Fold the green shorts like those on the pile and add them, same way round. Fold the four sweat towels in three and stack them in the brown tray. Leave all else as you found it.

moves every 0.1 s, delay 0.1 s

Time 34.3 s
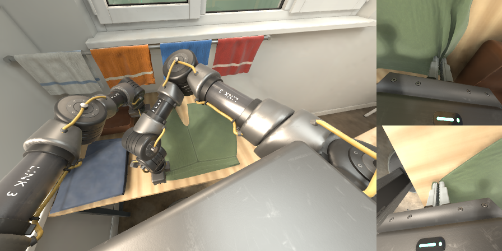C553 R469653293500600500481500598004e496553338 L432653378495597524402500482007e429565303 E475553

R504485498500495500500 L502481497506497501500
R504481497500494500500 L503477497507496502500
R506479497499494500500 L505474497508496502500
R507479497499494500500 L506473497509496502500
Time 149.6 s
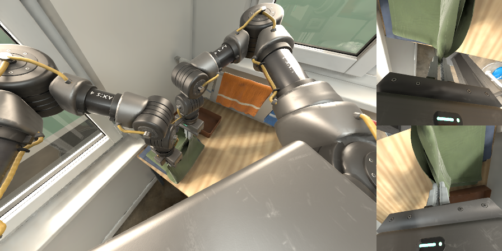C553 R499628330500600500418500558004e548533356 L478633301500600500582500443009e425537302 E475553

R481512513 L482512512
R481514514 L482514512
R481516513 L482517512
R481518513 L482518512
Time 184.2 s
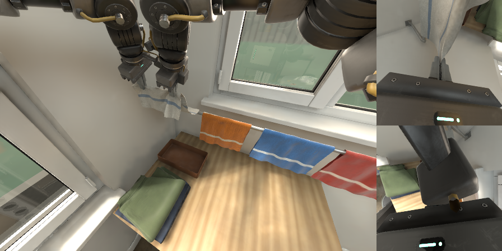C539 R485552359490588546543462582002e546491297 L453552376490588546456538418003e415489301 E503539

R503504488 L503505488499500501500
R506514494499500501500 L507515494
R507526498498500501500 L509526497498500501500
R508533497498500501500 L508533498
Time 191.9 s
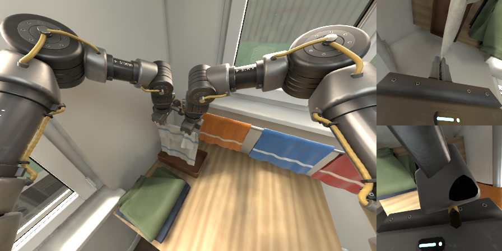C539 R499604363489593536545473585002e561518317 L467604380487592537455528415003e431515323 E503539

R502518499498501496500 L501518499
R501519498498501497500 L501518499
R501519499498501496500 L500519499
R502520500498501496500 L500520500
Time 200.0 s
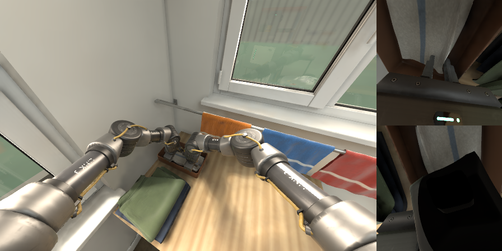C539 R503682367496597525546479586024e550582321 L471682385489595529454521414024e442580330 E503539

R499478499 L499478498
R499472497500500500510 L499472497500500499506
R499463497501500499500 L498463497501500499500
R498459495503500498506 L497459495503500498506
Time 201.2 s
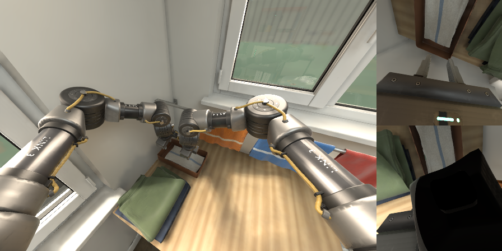C539 R500642362501594534544469584040e554554326 L468642380494593537456531416040e422551333 E503539

hold
hold
hold
R500500499
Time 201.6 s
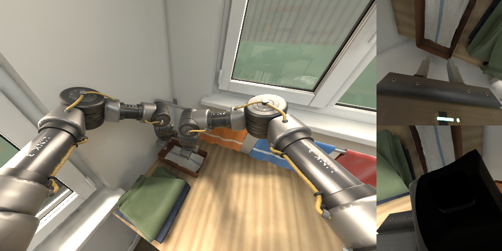C539 R500643362501594534544469584040e554554325 L468643380495593537456531416040e422551332 E503539

hold
hold
hold
hold
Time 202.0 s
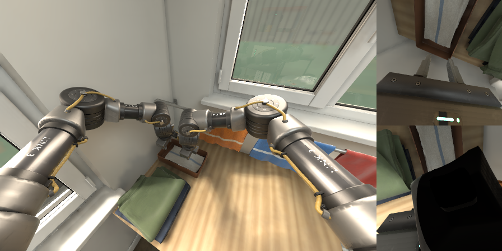C539 R500643362501594534544470584040e554554325 L468643380495593537456531416040e422551332 E503539

R505488496501500500500 L505488496499500498500
R510476493e510477500 L510476492499501496500
R514467491501501500500e513463498 L515466490498502495500
R516466490501501499500e512464497 L516465488498502495500
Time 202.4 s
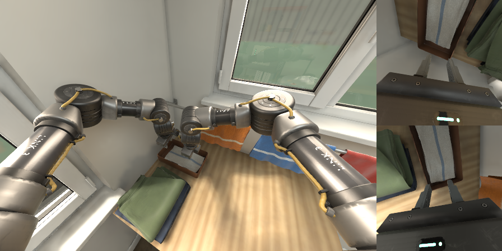C539 R503637360501594535544469584040e556551325 L470638377498593536456532416040e421549331 E503539

R517464489e513462495 L517464488498502494500
R518464490501500499500e515461493 L518464489498502494500
R520464490e517464492 L520464490498502494500
R521463489501500499500e518461489 L523463488497503493500
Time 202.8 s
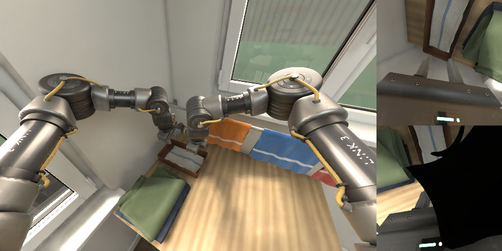C539 R509624356502593536545467583040e561536323 L477624373506594534456533416040e419541330 E503539

R523462488e517458486 L524462488498503493500
R524462488501500499500 L525462487498502494500
R526461489 L526461489499501496500
R528461491500500499500e524461479 L529461491500501498500e521469493
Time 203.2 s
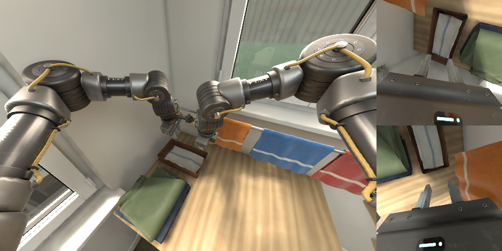C539 R518609352503593538544465583040e569521318 L486609369515594531457534417040e419533329 E503539

R532461494501500499500e525460475 L532461494e528463490
R534461495e528466475 L534461495501500500500e531466490
R535463497501500499500 L535463497502500499500e533475491
R536466500 L537466500
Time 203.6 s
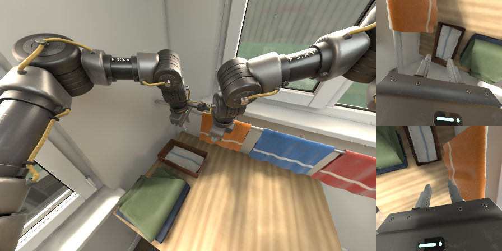C539 R530594349504592539544464582040e580507310 L499594366516593532456536417040e429521326 E503539

R536473504501500499500 L536472504
R535477507 L535477507
R536482512 L536482512
R535486517 L535487517
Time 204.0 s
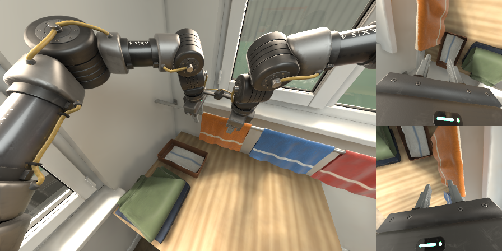C539 R544583351504592540544462582040e593502302 L513583368517593532456537418040e442514322 E503539

R531498522 L531497521
R525509525 L524509523
R518520524e506514508 L516520523
R511524521 L510525521
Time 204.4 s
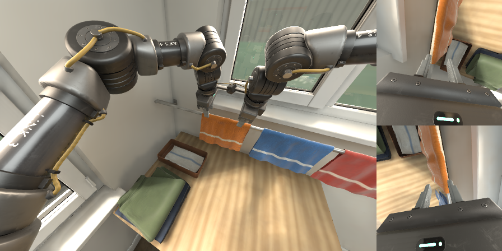C539 R556583359504592540544463582040e601504300 L524583376517593532456536418040e459516320 E503539

R505522514 L506523515
R503518508 L504519508
R503514504 L503514504
R503512503 L502511503501500500500
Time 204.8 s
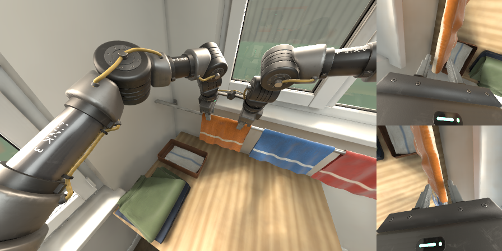C539 R559592364505592540543462582040e603510303 L527592381517593532456536418040e466524321 E503539

R501507502 L501507502
hold
L500500500
hold
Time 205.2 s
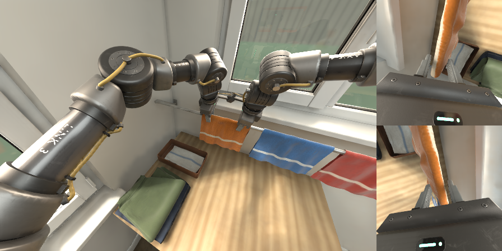C539 R559595365505592540544462582040e603512304 L527595382517593533456537418040e466526321 E503539

hold
R500500499 L500500499
R499501499 L500501499
R499501498 L499501499
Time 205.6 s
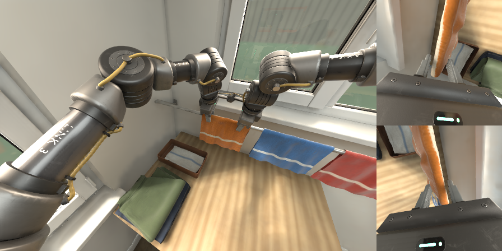C539 R559595365505592540544462582040e603512304 L527594382517593533456537418040e466526322 E503539

R498501498
R499500498 L499500499
R499500498
hold
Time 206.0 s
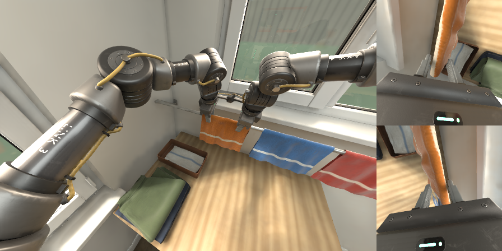C539 R559595364505592540544462582040e603512304 L527595381517593533456537418040e466526322 E503539

R499501499
R499502499 L500501500
R499504499 L500503500
R500505500 L500505501
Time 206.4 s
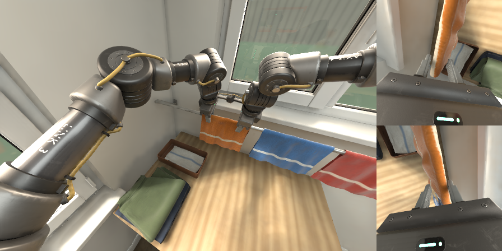C539 R558595364505592540544462582040e603512305 L527595381517593533456537418040e466526322 E503539

R501505501 L501506502
R501505501 L501507502
R501506501 L501507502
R500506501 L501506502
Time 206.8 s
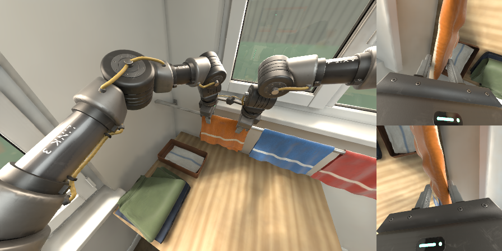C539 R559597364505592540544462582040e603514305 L527598382517593533456537418040e466528322 E503539

R500505501 L500506501
R500505501 L500506501
R501505500 L500506502
R500506500 L501506502
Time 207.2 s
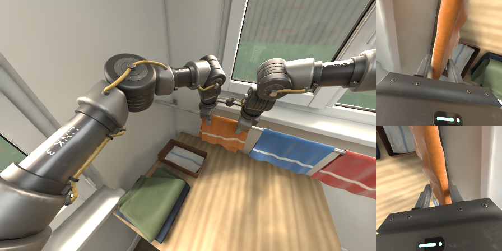C539 R559600365505592540544462582041e603515306 L528600383517593533456537418040e467529323 E503539

R501506501 L501506501
L501504500
R500502500 L500502500
R499500499
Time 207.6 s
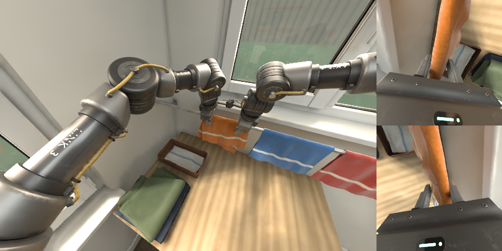C539 R559601366505592540543462582041e603516306 L528602383517593533456537418040e467531323 E503539

hold
hold
R500499501 L500499501
R502497504 L502497504
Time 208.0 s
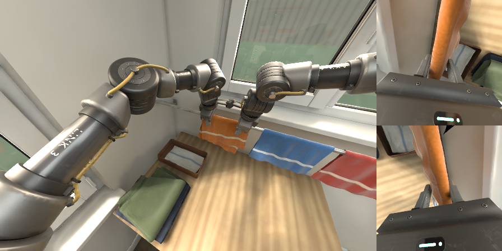C539 R559602366505592540544462582041e603517307 L528602383517593533456537418040e468531323 E503539

R503496507 L504496506
R505495509 L505496508
R504497508 L504497507
R503498505 L502498505
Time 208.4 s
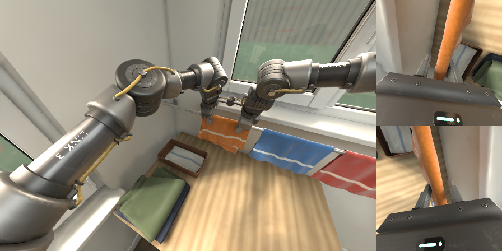C539 R561600369505592540544462582040e604517307 L529601386517593533457537418040e471532322 E503539

L501499502
R500498501 L500499501
L500498501
R500496500 L500496500
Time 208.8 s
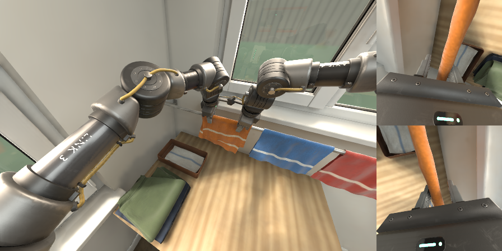C539 R561600369505592540544462582040e604517307 L530601387517593533457537418040e474533321 E503539

R500495499 L500494500
R499494499 L500493499
R499495499 L499493499
R500495500 L499493499
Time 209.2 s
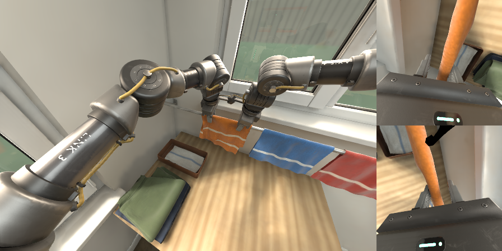C539 R561598369505592540544462582040e604516306 L530599387517593533456537418041e474532320 E503539

R500495500 L499493500
R500495500 L499493499
R500495499 L499492499
R500495499 L499492499
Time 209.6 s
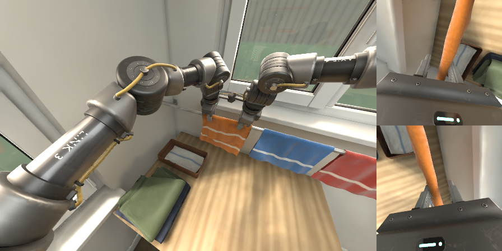C539 R561596369505592540544462582040e604515306 L529597386517593533456537418041e473530320 E503539

R500494500 L499493499
R500494500 L499493499
R500495501 L500494500
hold
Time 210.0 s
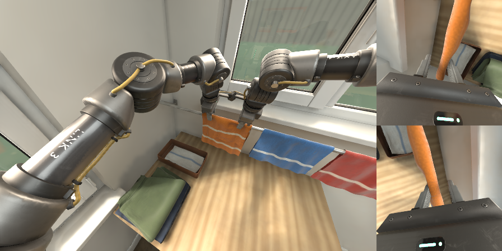C539 R561594369505592539543463582041e604514305 L529594385517593533456537418041e472528320 E503539

hold
L500499502
hold
hold
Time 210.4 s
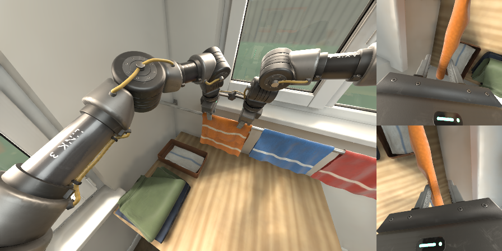C539 R561593369505592539543463582041e603513305 L529594385517593533456537418041e472528320 E503539

hold
hold
hold
hold
